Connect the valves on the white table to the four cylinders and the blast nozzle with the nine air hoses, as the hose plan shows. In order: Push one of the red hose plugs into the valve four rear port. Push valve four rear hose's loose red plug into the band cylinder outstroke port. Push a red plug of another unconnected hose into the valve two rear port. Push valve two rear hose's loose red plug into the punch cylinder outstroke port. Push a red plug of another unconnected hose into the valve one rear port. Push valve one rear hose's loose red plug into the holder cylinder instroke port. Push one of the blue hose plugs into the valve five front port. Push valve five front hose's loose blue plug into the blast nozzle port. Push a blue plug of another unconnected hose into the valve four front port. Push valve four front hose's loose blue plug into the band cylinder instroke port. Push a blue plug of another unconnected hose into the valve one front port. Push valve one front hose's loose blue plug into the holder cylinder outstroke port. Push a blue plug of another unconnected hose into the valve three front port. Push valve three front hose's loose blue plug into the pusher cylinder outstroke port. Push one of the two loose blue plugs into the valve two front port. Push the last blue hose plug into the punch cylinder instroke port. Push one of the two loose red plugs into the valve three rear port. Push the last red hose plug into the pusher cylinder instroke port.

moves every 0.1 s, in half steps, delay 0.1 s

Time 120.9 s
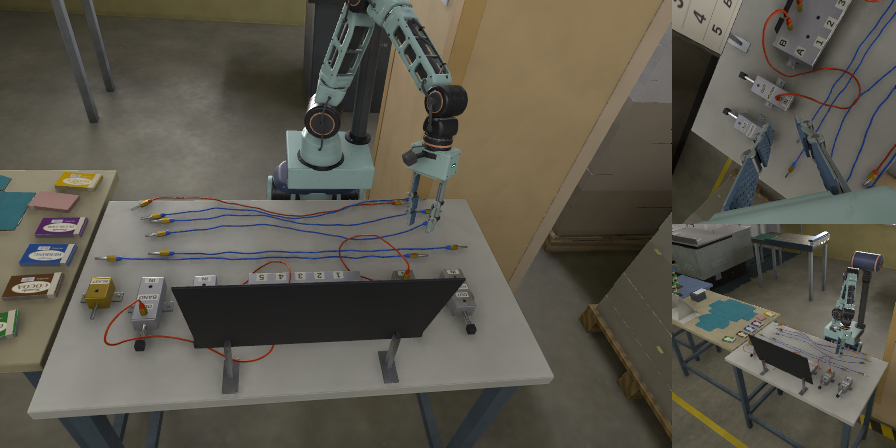C542 R565672447501597476424516563040e526577537

R491484521520516474500
R489494526520518474500
R489504528520518474518
R492514523520516474500
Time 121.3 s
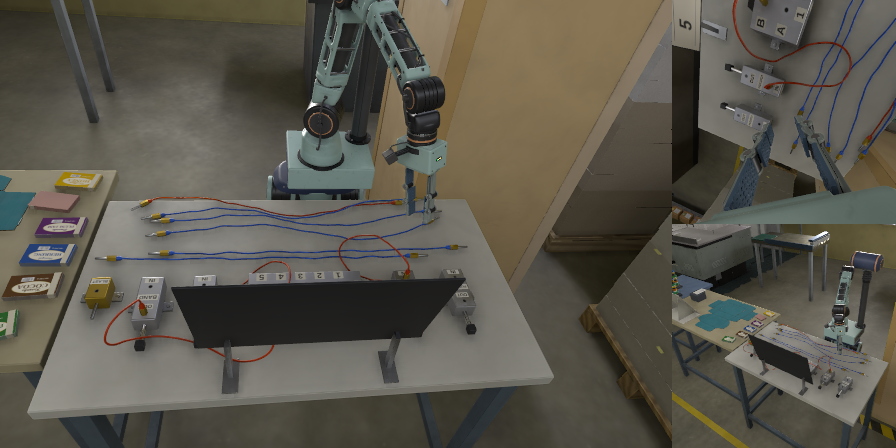C542 R564669451516598487435521573040e517575537

R494524516520516474500
R496530509518516474500
R498534507518518476500
R498536507520518476500
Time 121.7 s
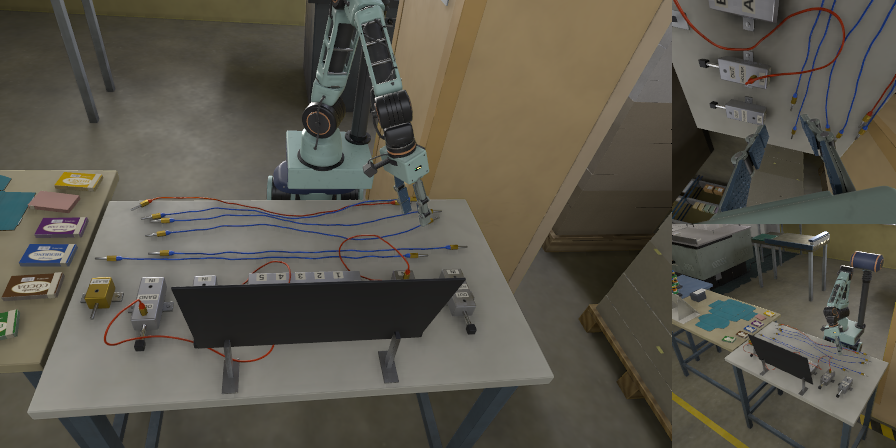C542 R562675455537593498451521584058e516575535

R500536506520516474500
R500536506517516472500
R498536507518518474500
R498534507520518474500
